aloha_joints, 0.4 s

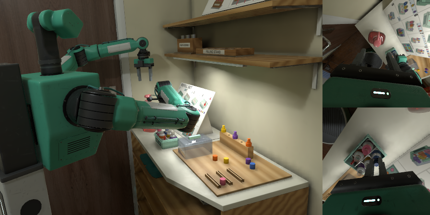R joints 72 5 -69 72 -115 102 119, 648 46 894, 1 -1 -100, 85 52 0, 14. L joints 114 34 -103 71 109 -96 -124, 697 253 1129, 1 -1 -100, 33 -94 1, 64. Torso joints 595. Base. Camera -316 -936 1347, 67 70 -25, 71 -70 -6
[1.988, 0.586, -1.805, 1.241, 1.896, -1.675, -2.170, 0.58, 1.250, 0.079, -1.198, 1.248, -2.004, 1.779, 2.080, 0.13, 0.595, 0.000, 0.000, 0.000]

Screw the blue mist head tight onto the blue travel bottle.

[1.991, 0.587, -1.804, 1.244, 1.896, -1.677, -2.168, 0.58, 1.246, 0.077, -1.191, 1.251, -2.012, 1.787, 2.176, 0.00, 0.594, 0.000, 0.000, 0.000]
